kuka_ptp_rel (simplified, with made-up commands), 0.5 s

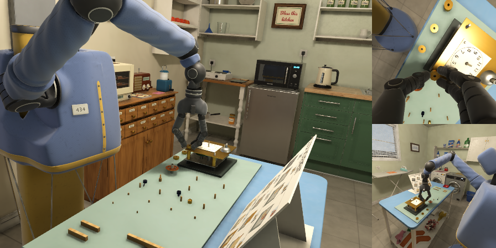R joints 124 10 -101 115 -71 27 160, 565 129 104, 0 0 -100, 80 60 0, 14, tips 0 -20 177, 15 16 178, -15 17 178. Torso joints 455. Base. Camera 1141 -782 472, -53 81 -26, 82 57 8

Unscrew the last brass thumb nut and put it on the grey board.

PTP_REL {A1 3.37, A2 -0.43, A3 -3.97, A4 0.37, A5 5.09, A6 1.49, A7 -50.65}
GRIP(0.2)
SET_thumb({thumb_x 0.0, thumb_y 1.4, thumb_z -0.2})
SET_index({index_x 0.0, index_y -1.6, index_z -0.4})
SET_middle({middle_x 0.0, middle_y -1.7, middle_z -0.4})
